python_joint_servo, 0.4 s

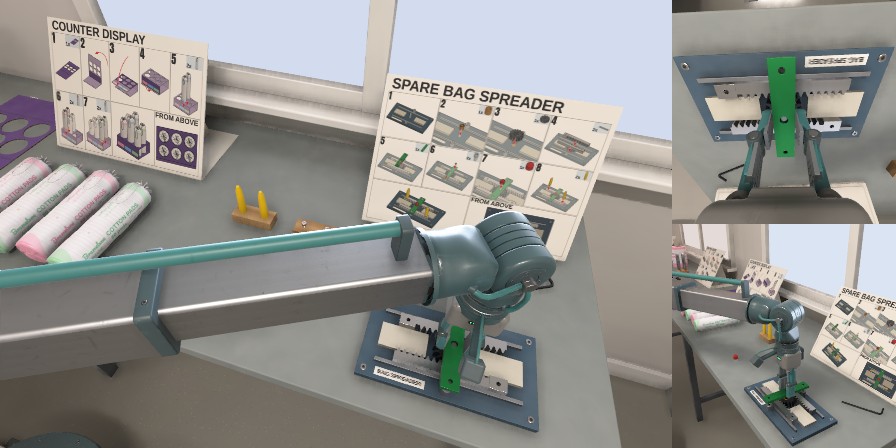R joints 63 91 240 237 0 -91 -63, 473 -836 62, 0 0 -100, 1 100 0, 27. Torso joints 591. Base. Camera 178 -721 617, 64 18 -75, 29 -96 2
arm.servo_j([1.102, 1.580, 0.240, 0.237, 0.001, -1.581, -1.094])
arm.gripper.move(0.027)
torso.move(0.591)
base.move(0.000, 0.000, 0.000)

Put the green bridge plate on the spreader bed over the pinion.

arm.servo_j([1.102, 1.565, 0.240, 0.237, 0.001, -1.566, -1.094])
arm.gripper.move(0.016)
